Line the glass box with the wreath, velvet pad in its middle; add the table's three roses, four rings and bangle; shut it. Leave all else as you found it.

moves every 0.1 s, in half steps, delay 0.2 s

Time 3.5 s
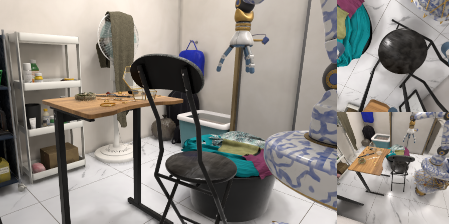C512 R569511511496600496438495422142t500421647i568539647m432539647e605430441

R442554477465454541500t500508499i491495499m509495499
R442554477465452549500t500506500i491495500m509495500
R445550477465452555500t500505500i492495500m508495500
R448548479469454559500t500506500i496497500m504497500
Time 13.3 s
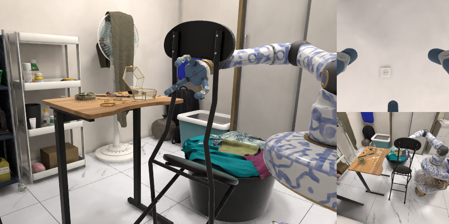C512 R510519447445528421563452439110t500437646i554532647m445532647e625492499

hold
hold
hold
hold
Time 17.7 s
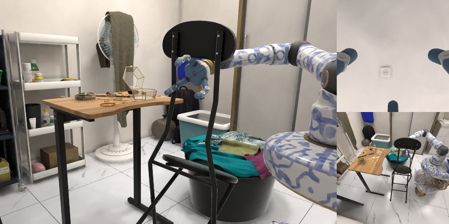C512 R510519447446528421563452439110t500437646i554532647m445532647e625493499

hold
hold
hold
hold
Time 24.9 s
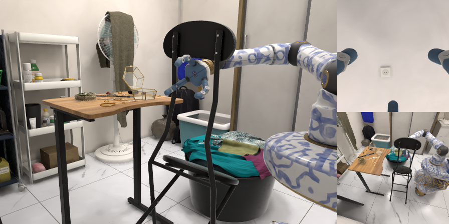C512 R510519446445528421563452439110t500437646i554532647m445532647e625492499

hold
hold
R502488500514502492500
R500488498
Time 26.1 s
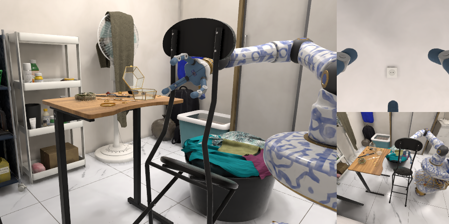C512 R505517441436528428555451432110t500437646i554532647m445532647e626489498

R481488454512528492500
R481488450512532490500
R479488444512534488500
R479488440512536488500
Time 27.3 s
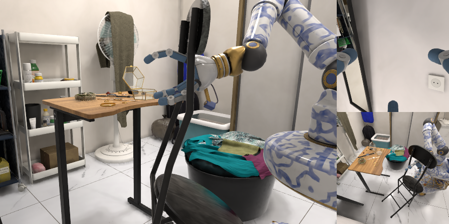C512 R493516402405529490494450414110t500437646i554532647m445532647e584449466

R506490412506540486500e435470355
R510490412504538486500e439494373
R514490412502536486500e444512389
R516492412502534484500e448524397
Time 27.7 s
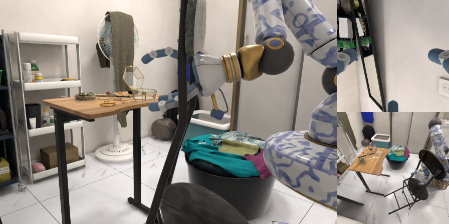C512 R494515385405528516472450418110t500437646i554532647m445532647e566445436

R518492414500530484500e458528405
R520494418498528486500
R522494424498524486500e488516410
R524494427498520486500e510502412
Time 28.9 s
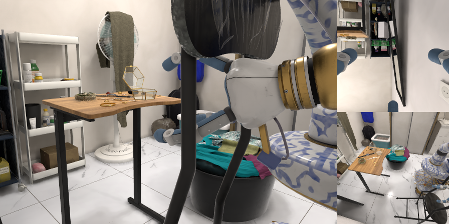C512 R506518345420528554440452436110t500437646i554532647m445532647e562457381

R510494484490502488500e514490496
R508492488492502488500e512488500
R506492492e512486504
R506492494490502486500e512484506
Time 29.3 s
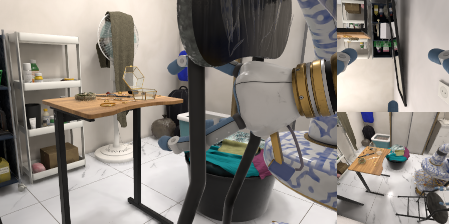C512 R508518341422528556439452437110t500437646i554532647m445532647e565458376

Re512482508
R504490500
hold
hold
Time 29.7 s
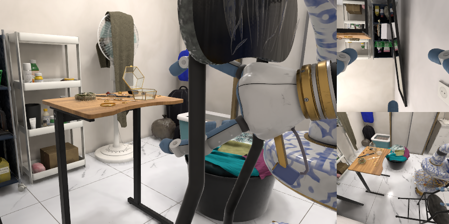C512 R508519341422528556438452438110t500437646i554532647m445532647e567457374

hold
hold
R504508500
R502524502
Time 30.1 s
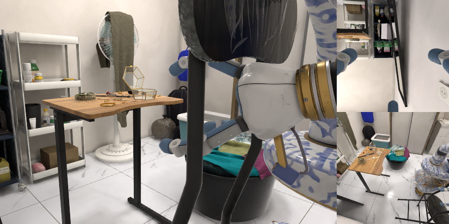C512 R508519341422528556438452438110t500437646i554532647m445532647e567457374

R494526506
R486516512492500488500
R474510521
R471506525
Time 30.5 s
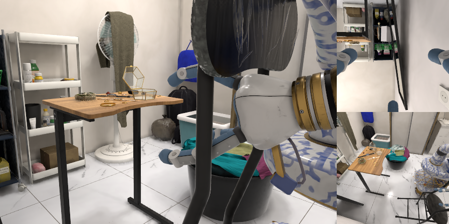C512 R506523342423531555437452439110t500437646i554532647m445532647e565459374

R463502531
R455500533
R443498541500500500500
R431500551502500502500
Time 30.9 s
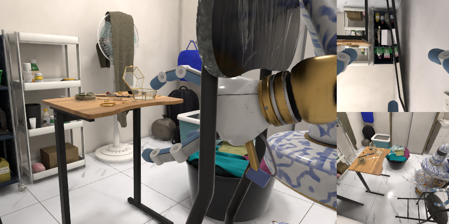C512 R499524347424534555435453440110t500437646i554532647m445532647e563457379

R419502562504500506500
R409502568504500508500
R400504574506498508500
R392508580506498510500
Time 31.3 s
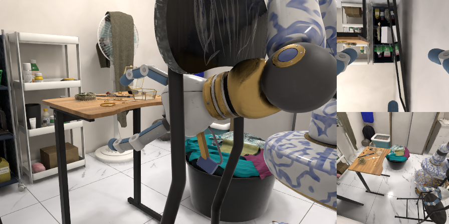C512 R482524359423530556437452439110t500437646i554532647m445532647e558458385

R388514582508498512500
R388518582508498512500
R390522580508498510500
R394524578508498510500
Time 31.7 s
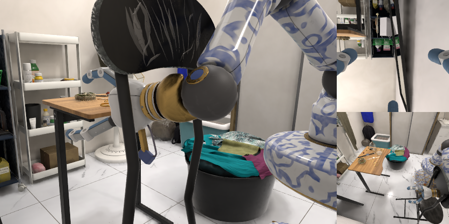C512 R459527376421521558440451436110t500437646i554532647m445532647e550465391

R402526574506498510500
R500498500500500500500i501500500
R504492498
hold
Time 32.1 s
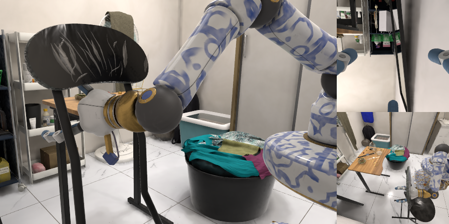C512 R448529384420516558442451435110t500437646i554532647m446532647e546471393

Rm499500499
hold
hold
R500498500
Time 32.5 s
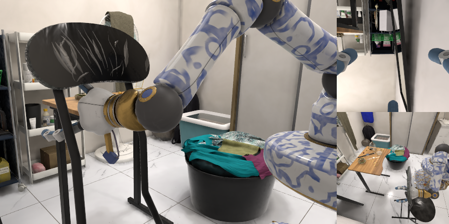C512 R447529385421517559442451435110t500437646i555532647m445531646e546471393

R490506506498498500500
R476514515
R466520523498498500500m499500500
R461522527
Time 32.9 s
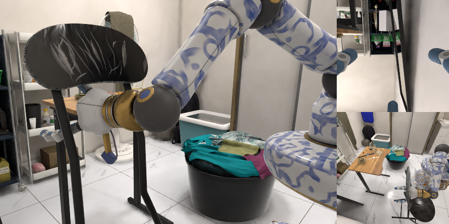C512 R445531387420517558442451435111t500437646i555532647m445532646e545472394

R459524529
R457526529
R459524531m499501500
R461522529
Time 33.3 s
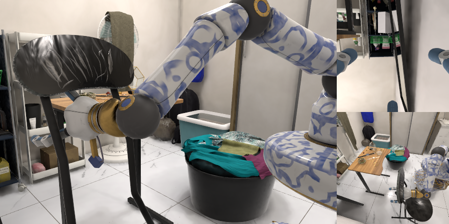C512 R436536393420517558442451435111t500437646i555532647m445531646e541479396

R465520525m499501500
R470518521
R474518517m499501500
R480520512
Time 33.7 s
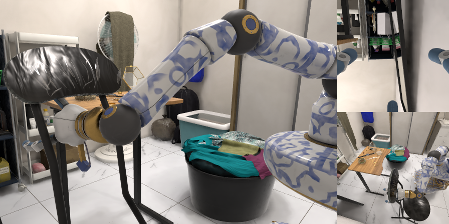C512 R428541399420517558442451435111t500437646i555532647m445531647e538487397

R490520504m499502500
R498522502m501500500
R500516500
hold
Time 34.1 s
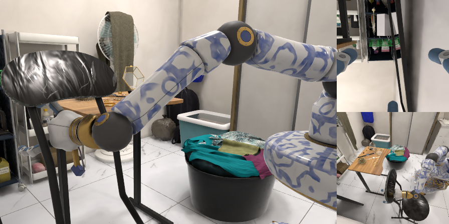C512 R425545401420517558442451435111t500437646i555532647m444532647e536492397

hold
hold
hold
R500514500t500503500i499499499m502498500
R502528500t500508500i494496499m507496500
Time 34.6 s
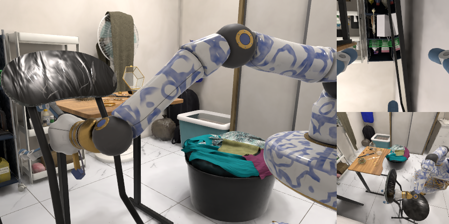C512 R425546401420517558442451435111t500437646i555532647m445532647e536492397

R504532498t500511500i490494500m510494500
R508526494t500509500i489494500m510494500
R510516492t500506500i489494500m510494500
R516508490t500504500i490494500m510494500
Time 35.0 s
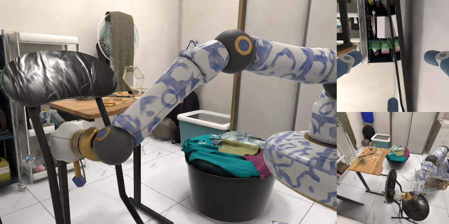C512 R426552400420517558442451435090t500447646i546527647m454526647e536496396

R528502481t500505500i490494500m510494500
R539500471t500507500i496497500m504498500
R553498461t500511500i496498500m504498500
R563500453t500507499i491495498m509495498
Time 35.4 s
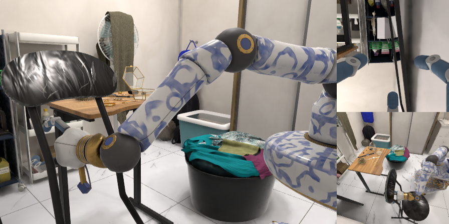C512 R431553396420517557443451435069t500454646i535520647m465520647e537493395

R571498446t500501500i498499500m502499500
R579498436t500502500i499500500m502499500
R585498434i506505501m497502501
R587498438
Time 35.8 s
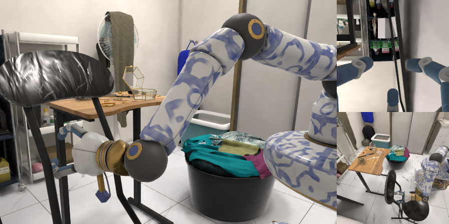C512 R446553386420517557443451434058t500460646i530517646m469518646e540486390

R583496438i502502500
R573494446m499500500e516486478
R547496465e510492486
R518498488
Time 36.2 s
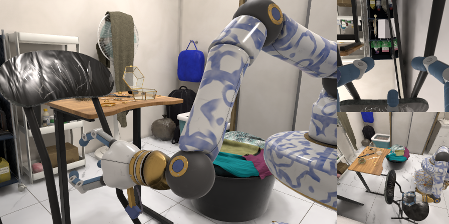C512 R463553373420517557443450434060t500462646i533519646m467519647e544482383

hold
hold
hold
R498500498498498498500
R492500494496494498500
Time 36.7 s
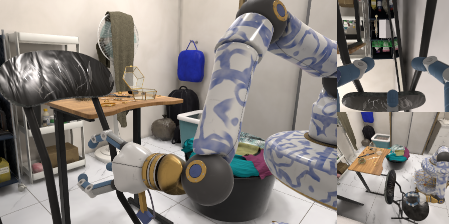C512 R465553372420517557442451435060t500462646i533519646m467519647e545482382

R484500490494488496500
R478502484492482492500
R473504477488476490500e506472516
R471504469484468488500e508466518
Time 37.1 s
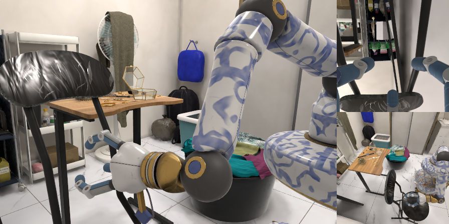C512 R462553370417521552445450433060t500462646i533519646m467519647e545479385

R473502463482462484500e511458526
R479500456480458480500e513452534
R487496450479454476500e517448536
R499488448477452474500e523440538
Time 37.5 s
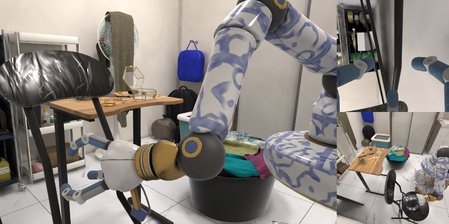C512 R457554362410534529456447427060t500462646i533520646m467519647e547472389

R511474450471452475500e531434539
R523452453465458473500e541426541
R535426463457466469500e557418541
R548402479453476465500e573412540
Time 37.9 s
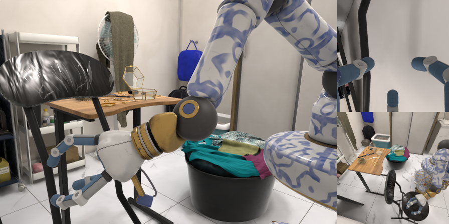C512 R457551351414551492471440425060t500462646i533520646m467519647e553459397

R562396501457486459500e583414540
R579396524465496451500
R597406548477504444500e601428538
R610414570485514442500e605438534
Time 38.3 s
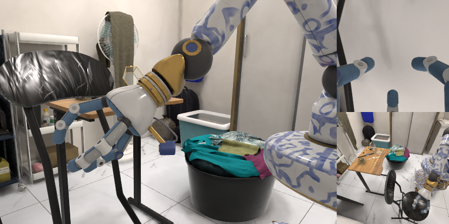C512 R468532347432564463464428441060t500462646i533520646m467519647e569441405

R620422591495524440500e609448530
R626428607503532440500e607458528
R628436615509538444500
R631440619513544448500
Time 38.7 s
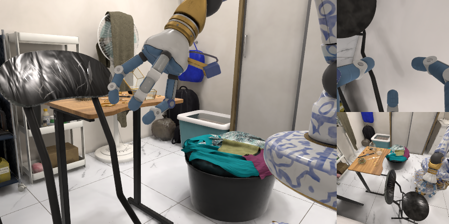C512 R492516363457583464431444454060t500462646i533520646m467519647e592430412

R626444613517548452500
R622448607519548456500
R614454598519546464500
R600458584517542470500
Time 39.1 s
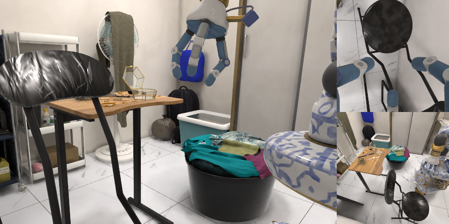C512 R519504387480596481406476477060t500462646i533520646m467519647e612426416

R585464568515538476500
R569472553514530480500
R551480535512522486500
R526488519508512492500e510500508
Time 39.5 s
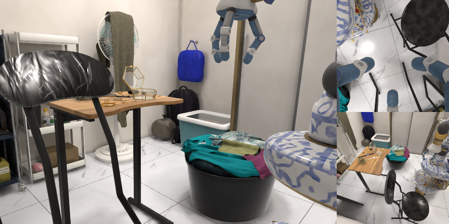C512 R539496404495600496400495504060t500462646i533520646m467519647e624426417

R510496508504506496500
hold
hold
hold
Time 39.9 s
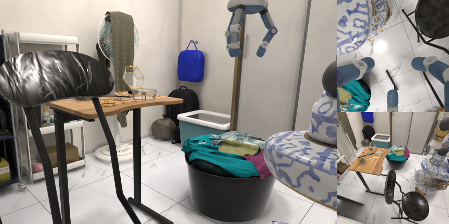C512 R545494408500600500401499512060t500462646i533520646m467519647e626426418

hold
B503500500
B509501500
B517502500
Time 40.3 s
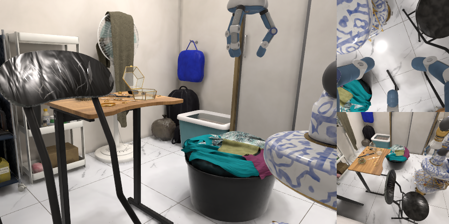C512 R545494408500600500401500512060t500462646i533520646m467519647e625426418

B524503500
B529503500
B535503500
B540504500
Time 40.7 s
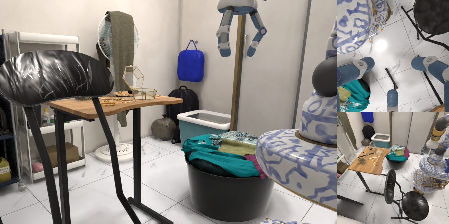C512 R537494414500600500401500512060t500462646i533520646m467519647e618426424

B546505500
B549505500
B552505500
B554505499
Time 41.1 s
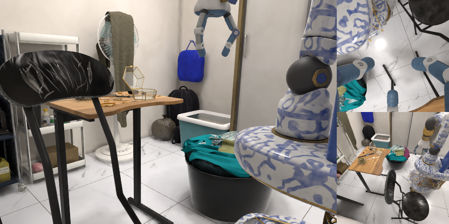C512 R522494425500600500401500512060t500462646i533520646m467519647e603426435

B556506499
B555506500
B556506500
B554505500
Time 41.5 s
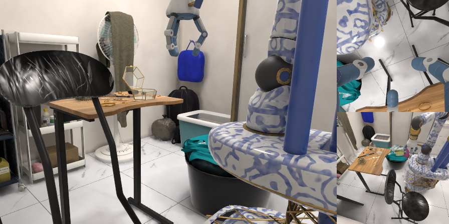C512 R504494438500600500401500512060t500462646i533520646m467519647e585426448

B551505500
B548505500
B545505500
B540504500
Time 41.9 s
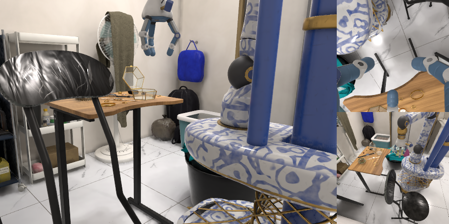C512 R486494451500600500401500512060t500462646i533520646m467519647e567426461

B534503500
B529503500
B523502500
B516502500
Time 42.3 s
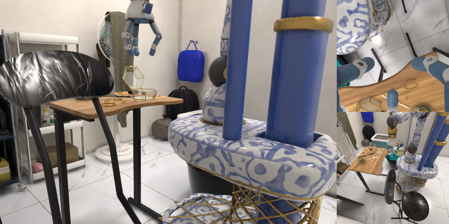C512 R474494460500600500401500512060t500462646i533520646m467519647e555426470

B509501500
hold
hold
hold
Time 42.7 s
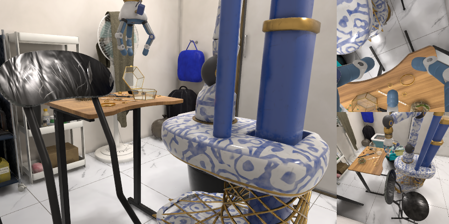C512 R470494463500600500401500512060t500462646i533520646m467519647e551426473

hold
hold
R486506514
R471512529500502500500
R455518543
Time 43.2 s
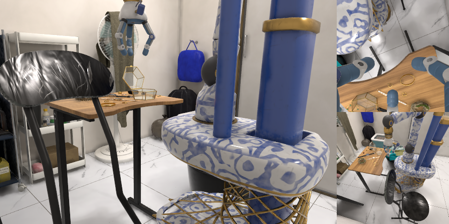C512 R470494463500600500401500512060t500462646i533520646m467519647e551426473

R447522551500504500500
R437526559500504500500
R433528563500506500500
R431528565500506502500
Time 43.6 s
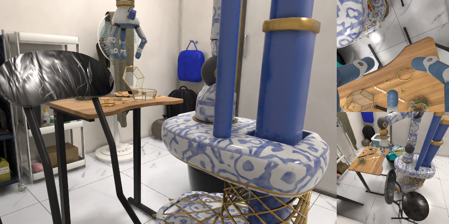C512 R460498473500600500401500514060t500462646i533520646m467519647e539426472

R431528563500506502500
R437526559
R443524555502504502500
R451520547
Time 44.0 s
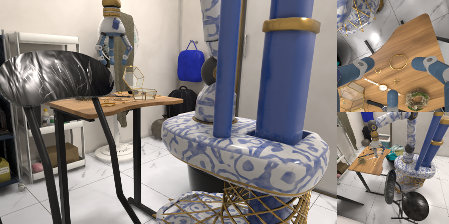C512 R446504486501600499402501518060t500462646i533520646m467519647e523428474

R459518539
R476510523
R492502508
hold
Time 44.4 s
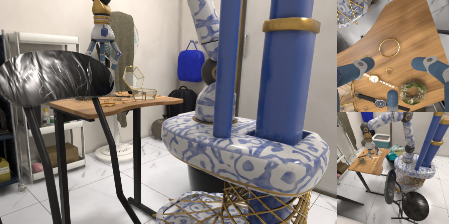C512 R436508495500600500402500519060t500462646i533520646m467519647e514431476

R500500500500502500500
hold
hold
R484510514t500502500i498499500m503499500
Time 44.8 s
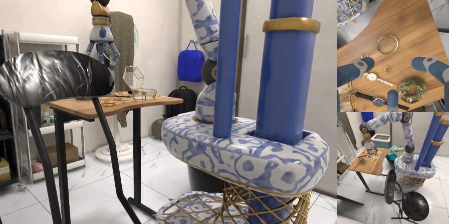C512 R436508495500600500402500520060t500462646i533520646m467519647e514431476

R469522531t500504500i496497500m505498500
R451536547t500504500
R445540555t500504500i497497500m504497500
R437544559t500504500i496498500m503498500
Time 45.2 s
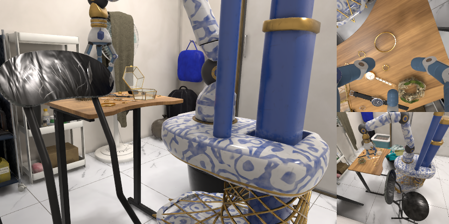C512 R432512499500600500402500520054t500465646i531518646m470518647e506434478

R437546561500502502500i496498500m504497499
R443542555t500511497i486492495m515492494
R449536551t500501500i499499500m502499500
R455530541m497502501
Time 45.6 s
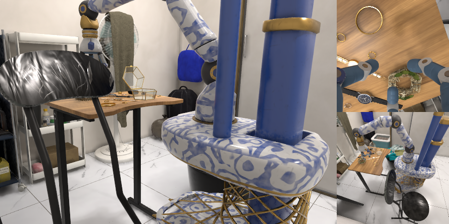C512 R419521511501600500402501521044t500470646i526515646m475515646e492443484

R465526535m493504503
R480514520t500498501i503502501
R494504508
hold
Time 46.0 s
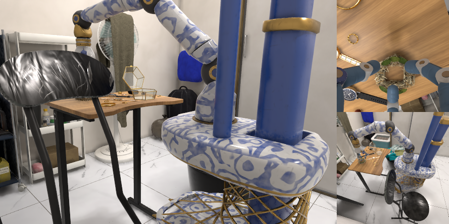C512 R410527519501600500402501521042t500470646i525514646m475515646e484451489

hold
R500522498
R500544496500496500500
R502554496
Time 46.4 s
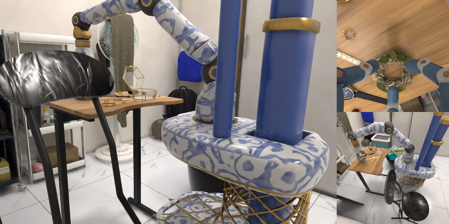C512 R410527520500600500402500521044t500470647i526515646m474515647e484451489

R502550498500496500500e490510494
R502542500
R500532500
R500516500
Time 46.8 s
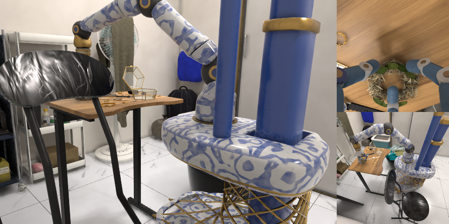C512 R410538519500600500402500518044t500470647i526515646m474515647e482453488

hold
hold
Rt500505500i496498500m504497500
hold
Rt500505500i496498500m505497500
